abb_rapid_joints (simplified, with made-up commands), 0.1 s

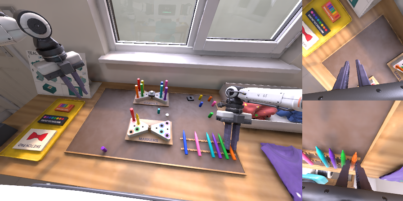R joints 90 40 -128 68 -57 99 19, 351 -352 27, -72 1 -70, -1 -100 0, 18. L joints 119 62 -113 97 104 -91 -88, 460 361 210, 0 0 -100, 87 -50 1, 21. Torso joints 319. Base. Camera 149 7 528, 68 6 -73, 9 -100 0
T_ROB_R: MoveAbsJ [90.1,40.4,-127.8,67.5,-57.1,98.8,18.7], v10, fine, tool0;
T_ROB_R: g_MoveTo 18.5;
T_ROB_L: MoveAbsJ [119.1,61.9,-113.0,96.9,103.6,-91.2,-87.7], v10, fine, tool0;
T_ROB_L: g_MoveTo 20.8;
Set_torso [319.3];
Set_base [0.0,0.0,0.0];

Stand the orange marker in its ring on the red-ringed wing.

T_ROB_R: MoveAbsJ [90.3,40.6,-127.9,67.7,-57.1,98.7,18.7], v10, fine, tool0;
T_ROB_R: g_MoveTo 0.5;
T_ROB_L: MoveAbsJ [119.1,61.9,-113.0,96.9,103.6,-91.3,-87.7], v10, fine, tool0;
Set_base [-0.1,0.0,0.0];
